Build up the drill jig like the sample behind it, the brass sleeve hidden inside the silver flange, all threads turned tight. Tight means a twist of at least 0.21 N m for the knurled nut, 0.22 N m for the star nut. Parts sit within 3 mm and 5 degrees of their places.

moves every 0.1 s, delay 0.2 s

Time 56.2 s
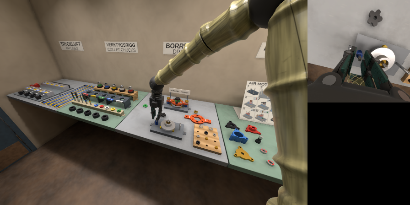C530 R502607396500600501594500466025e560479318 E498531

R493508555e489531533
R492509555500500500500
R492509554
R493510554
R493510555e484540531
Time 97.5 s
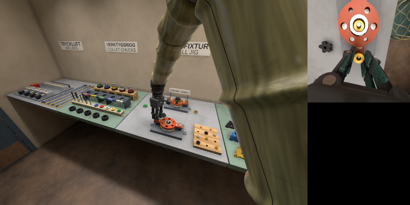C530 R503609392499600500441500420026e519473302 E498531

hold
hold
R499500500500495500500e507499502
R500500500500482500500e519498506
R501500500500467500500
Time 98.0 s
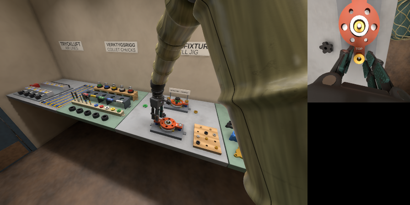C530 R503609392500600500440500420037e518473302 E498531

R500500499499453500500
R499500499499444500500e548500515
R500500500500441501500
R501500500500441501500
R500500500500441500500e549509517
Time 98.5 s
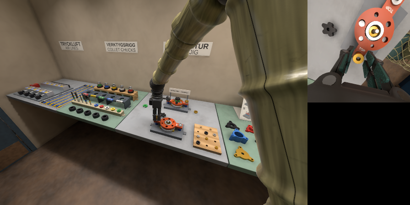C530 R503609392501600500503500400037e535472307 E498531

R498499500500441500500
R500500500499441500500
R500500500499441501500e547518518
R499500500500441501500e547522519
R500500500500441500500
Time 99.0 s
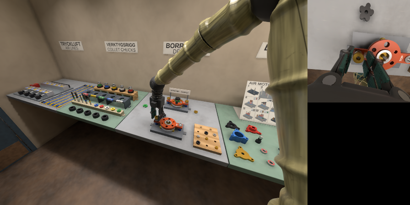C530 R503608392501600500595499468037e565480318 E498531

R500500499500441500500e539525517
R499500499500441500500
R500500500499441501500
R500500500499441501500e532529516
R499500500500442500500
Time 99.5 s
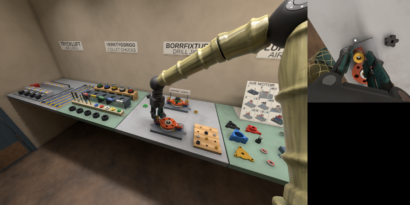C530 R503608392500600501578499562037e582490325 E498531

R499501500500443500500e524527513
R499500499500444500500
R500500500500444501500e521526511
R500500500500444501500
R500500500500445500500e515524510
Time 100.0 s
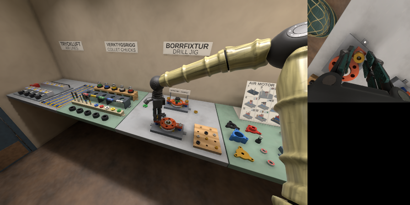C530 R503608392500600500483500598037e596504333 E498531

R499500500500446500500
R499500500500446500500e511522508
R500500499500446500500
R500500499500446500500e510520507
R499500500499446500500
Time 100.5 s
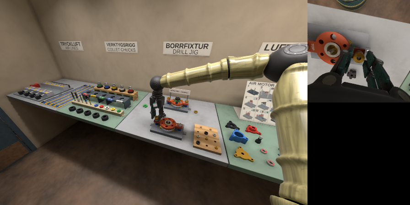C530 R503608392500600500407500536037e604516337 E498531

R500500500499447500500e507520507
R500500500500449500500
R500500499500455501500
R499499500500465500500e503511504
R499500500500482500500
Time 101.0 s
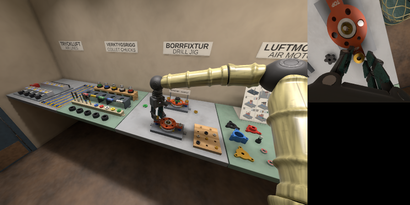C530 R503608392500600500418500442037e609526341 E498531

R499501500500495500485
hold
R500499499500500500500
R500500500
R500500500
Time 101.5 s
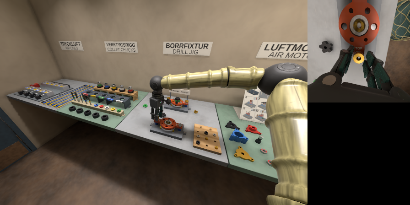C530 R503608392500600500441500419037e609529342 E498531

hold
hold
hold
R500500500500504500500
R500500500500518500500
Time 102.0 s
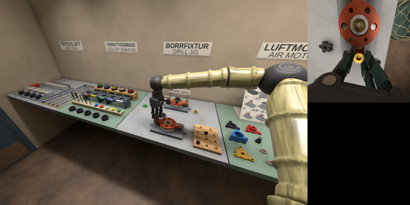C530 R503608392500600500441500419026e610529342 E498531

R500500500500532500500e496490497
R500500500500544499500
R500500500500551499500e493484495
R500500500500554500500
R500500500500554500500e492482494
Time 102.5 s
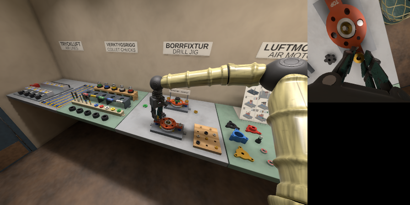C530 R503608392500600500408500460026e608525340 E498531

R500500500500554499500e491481494
R500500500500554499500
R500500500500554499500e488479493
R500500500500554499500
R500500500500555499500e485478491
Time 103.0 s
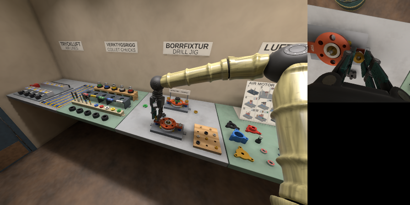C530 R503608392499600500417499556026e604515337 E498531

R500500500500556499500
R500500500500556499500e480475490
R500500500500556499500
R500500500500557499500e476474489
R500500500500558499500
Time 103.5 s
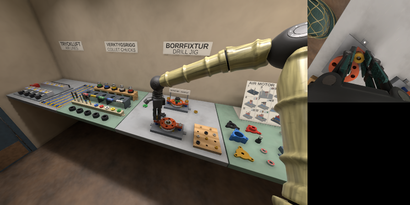C530 R503609392499600500515500599026e593500331 E498531

R500500500500559499500e470473486
R500500500500560499500
R500500500500560499500e464474484
R500500500500559499500
R500500500500559499500
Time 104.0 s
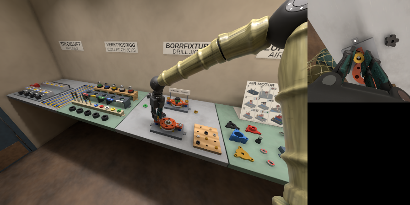C530 R502609392499600500591501542026e581489325 E498531

R500500500500560499500e455479483
R500500500500560499500
R500499500500559499500
R500499500500559498500e450487483
R500499500500559498500
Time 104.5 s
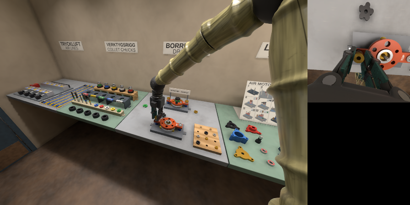C530 R502609392499600500578501437026e560477316 E498531

R500499500500559499500
R500499500500560499500e448496483
R500499500500557499500
R500499500500547499500
R500499500500535499500
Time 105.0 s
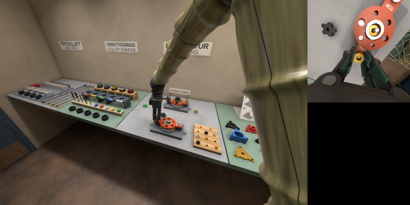C530 R502609392499600500479500402026e534472307 E498531

R500499500500518499500
R500499500500505499500
hold
hold
R500499500500500500512
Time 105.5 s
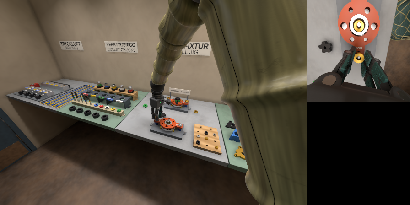C530 R502609392500600500441500419026e520473302 E498531

hold
hold
R500500500
R500500500500495500500
R500500500500482500500e517498505
R500501499500467500500
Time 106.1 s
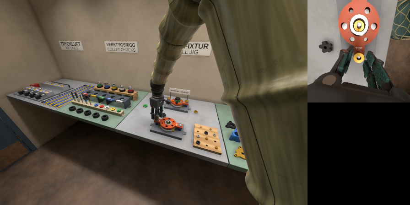C530 R502608392500600500441500420038e520473302 E498531

R500501500500454500500e540498513
R500500500500445500500
R500499500500441501500
R500500499500441501500e551507517
R500500500500441500500
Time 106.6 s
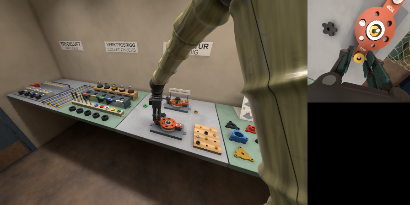C530 R503609392500600500503500400038e536473308 E498531

R500500500500441500500e549514518
R499500500499441500500
R500500500499441500500
R500500500500441501500e545522518
R500500499500441501500
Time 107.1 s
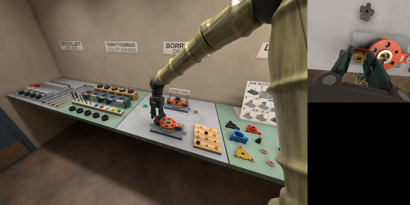C530 R502609392500600500591500458038e562478317 E498531

R501500500500441500500e540526517
R499500500500441500500
R499500500499441500500
R500500499499441500500e530528515
R500500499500442501500
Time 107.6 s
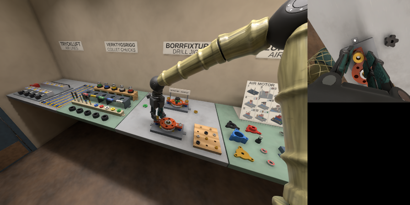C530 R503608392500600501578500562038e583491326 E498531

R500501500500443501500e525527512
R499500500500443500500
R499500500500444500500e518525511
R499500499500445500500
R500500499499445500500e515523509
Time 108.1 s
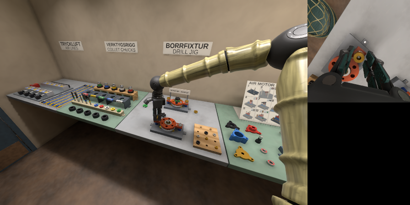C530 R503608392500600500472500596038e599507334 E498531

R499500500499446500500
R499501500500446501500e513522508
R500500499500446501500
R501500499500446500500e510521507
R499500500500446500500
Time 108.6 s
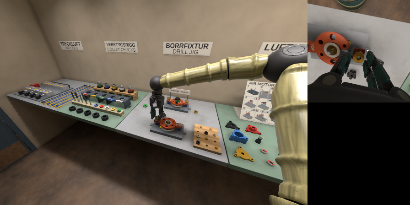C530 R503609392500600500407500537038e604517338 E498531

R499501500500446500500e508519506
R500499500500448500500
R500500500499455500500e505515505
R499500500500466500500
R499501500500482500500
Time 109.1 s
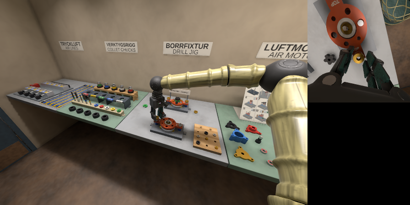C530 R503609392500600500419500442038e609527341 E498531

R500499499500494500485
hold
R500500500
hold
R500500500500505500500
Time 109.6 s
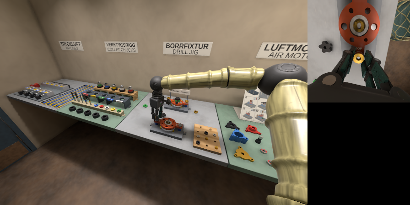C530 R503609392500600500441500419026e610530342 E498531

R500500500500518500496e499497499
R500500500500532500500
R500500500500544500500e495487496
R500500500500551500500
R500500500500554499500e493483495
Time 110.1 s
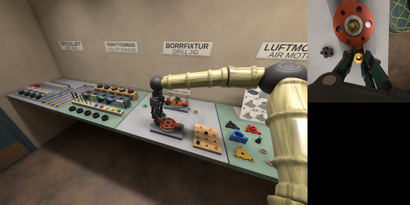C530 R503609392500600500423500436026e609528341 E498531

R500500500500554499500
R500500500500554499500e491481494
R500500500500554499500
R500500500500554499500e488479492
R500500500500554499500
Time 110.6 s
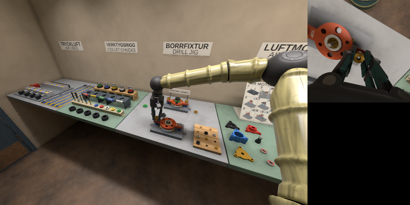C530 R503609392500600500404500529026e605519338 E498531

R500500500500555499500e486478492
R500500500500556499500
R500500500500556499500e482476490
R500500500500557499500
R500500500500557499500e477474489
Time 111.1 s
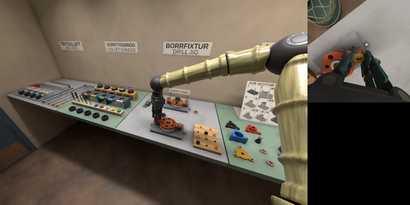C530 R502609392499600500474500597026e598507334 E498531

R500500500500558499500
R500500500500559499500e471473487
R500500500500560499500
R500500500500559499500e465474484
R500500500500559499500
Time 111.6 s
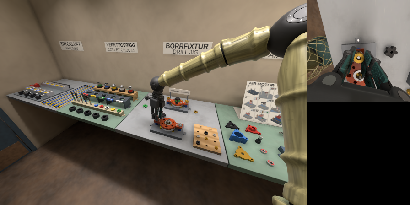C530 R503609392499600500579501561026e582490326 E498531

R500500500500560498500e458476483
R500500500500560498500
R500500500500559499500
R500500500500559499500e453483482
R500500500500559498500
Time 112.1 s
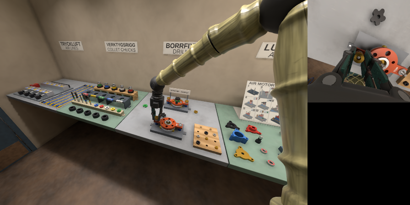C530 R503609392499600500594501466026e566480319 E498531

R500500500500559498500e450488483
R500500500500559499500
R500500500500559499500
R500499500500557499500e449498483
R500499500500548498500
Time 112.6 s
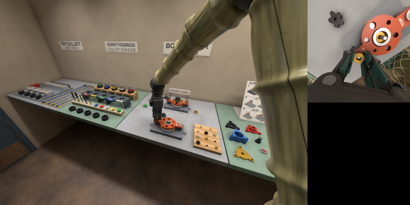C530 R503609392499600500512500401026e541473310 E498531

R500499500500535499500
R500499501500518499500
hold
hold
R500499500501500500512
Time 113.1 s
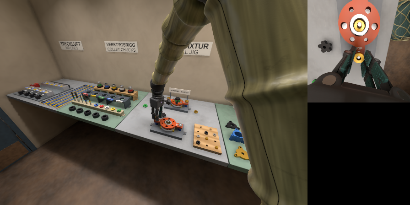C530 R503609392500600499441499419026e522473303 E498531

hold
hold
hold
R500501500500495500500
R500500500500482500500e518499506
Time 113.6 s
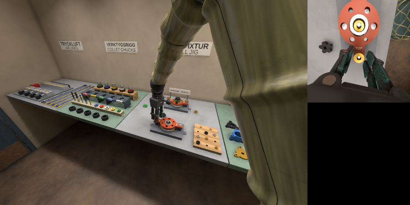C530 R502609392500600500440500420038e521473303 E498531

R500500500500467500500
R501500500500453500500
R500500499500444500500e548502516
R500500499500441500500
R500500500499441500500
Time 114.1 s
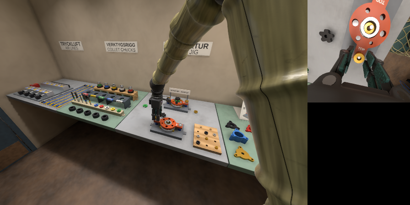C530 R503609392500600500481500402038e532472306 E498531

R500500500499441500500e550512519
R499500500500441501500
R500500500500441501500
R500500500500441500500e544520518
R499500500500441500500
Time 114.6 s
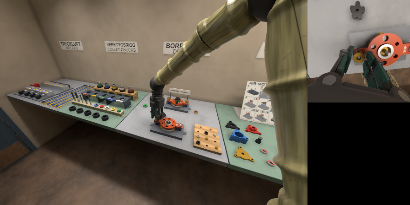C530 R503609392500600500579500439038e559477316 E498531

R500501500499441500500
R500500500499441500500e539527517
R499500500500441501500
R500500499500441501500
R500500499500441500500e529527514
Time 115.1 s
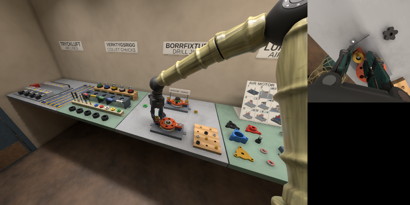C530 R502609392500600500590500543038e580489325 E498531

R500500499500442500500
R500501500499443500500e523527513
R500500500499443500500
R499500500500444500500e518525510
R499500500500445501500
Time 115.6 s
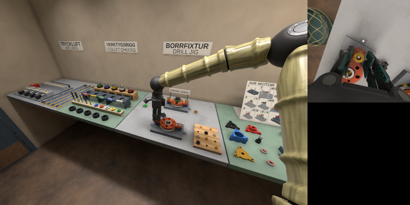C530 R503609392500600500503500600038e595504333 E498531

R500501500500445501500e515523509
R500500500500446500500
R500500499500446500500e511521507
R499500499500446500500
R500500500500446500500e509521507
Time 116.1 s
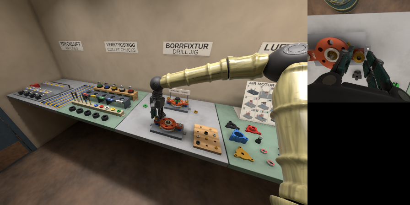C530 R503609392500600500416500555038e603516337 E498531

R500499500500446500500
R500501500499446500500e508519506
R499500499499448500500
R499500500500455501500e506514504
R500500500500466501500
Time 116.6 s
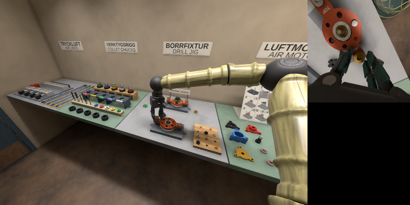C530 R503609392500600500409500458038e608526341 E498531

R500500500500482500500
R499500500500494500483
hold
hold
hold
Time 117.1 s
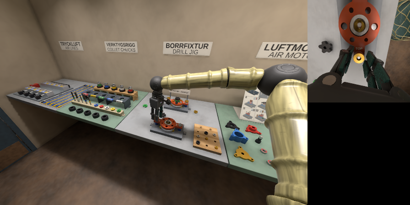C530 R503609392500600500441500419037e610530342 E498531

R500500499500505500500
R500500499500518500494e499497499
R500500499500532499500
R500500499500545499500e496487496
R500500500500552499500
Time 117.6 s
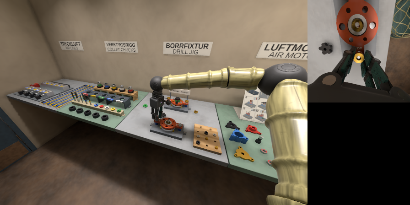C530 R503609392500600500433500426025e610529342 E498531

R500500500500554499500e493483495
R500500500500555499500
R500500500500555499500e491481494
R500500500500554499500
R500500500500554499500e488479493
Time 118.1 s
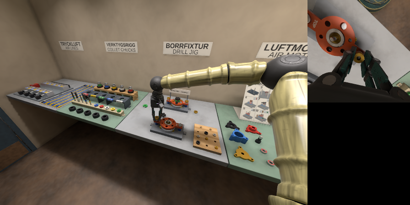C530 R503609392499600500400499509025e606521339 E498531

R500500500500554499500
R500500500500555499500e485478492
R500500500500556499500
R500500500500556499500e482476491
R500500500500556499500
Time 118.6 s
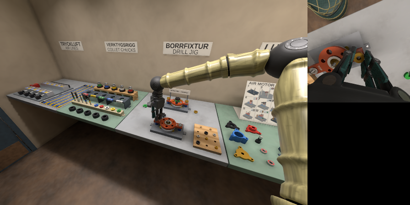C530 R503609392499600500455499589025e601510335 E498531

R500500500499557499500e477475489
R500500500499559499500
R500500500500559499500e472474487
R500500500500559499500
R500500500500560499500e466473486
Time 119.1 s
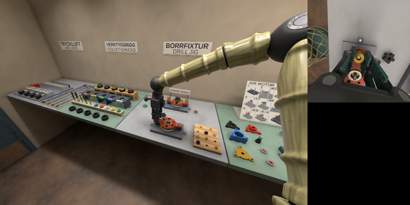C530 R503609392499600500556501583025e589497329 E498531

R500500500500560499500
R500500500500559498500e459475484
R500500500500559498500
R500500500500560498500
R500500500500560498500e452482482
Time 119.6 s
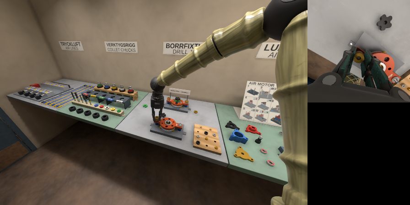C530 R503609392499600500599501487025e572484322 E498531

R500500500500559498500
R500500500500559499500
R500500500500559499500e449490483
R500500500500559498500
R500500500500557498500e450497484
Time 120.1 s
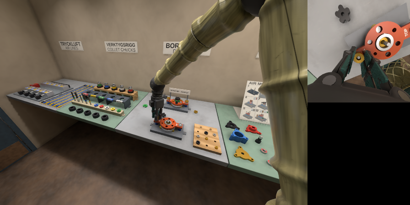C530 R502609392499600500533500406025e547474312 E498531

R500500500500551499500
R500500500500543499500
R500499501500534499500
R500499501500528499500e477502493
R500499501500523499500e490501497
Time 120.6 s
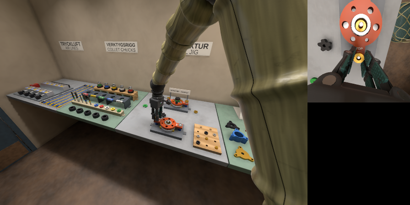C530 R502609392499600500440499420025e524473304 E498531

R500500501501517500500e500500500
R500500501501509500500
R500500501500504500500
hold
hold
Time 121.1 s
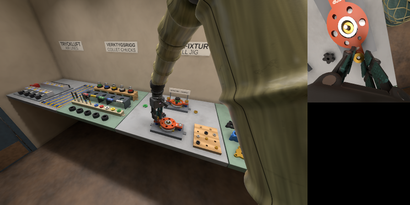C530 R502609392500600500416500446026e519473303 E498531

R500500500501511500500e498500499
R500500500501520500500e501500500
R500500501500515500500
R500500501500506500504
hold
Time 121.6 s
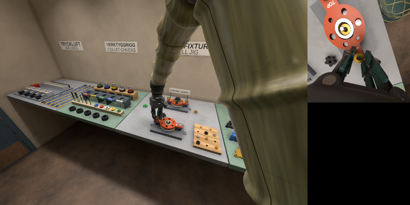C530 R503609392500600500409500460026e519473302 E498531

hold
hold
hold
R500500501500501500511
hold
hold
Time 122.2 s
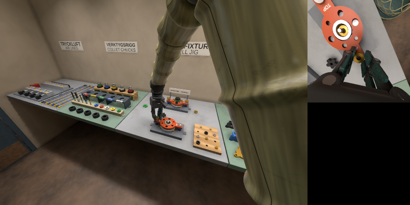C530 R502609392500600500407500464026e519473303 E498531

hold
R500494499
R501484500
R511479505500495500500
R529484513500485500500e534494507
